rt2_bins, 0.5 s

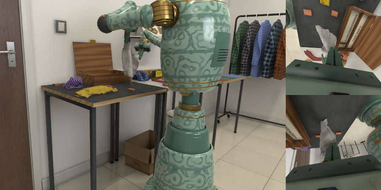R 481 -88 1005, -23 59 -77, -94 -35 1, 2. L 488 38 1113, 25 -14 -96, 97 1 25, 2. Base. Camera -597 1108 1094, 64 -74 -22, -75 -66 4

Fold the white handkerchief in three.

0 151 109 149 74 103 100 248 150 134 113 132 142 128 249 128 128 128
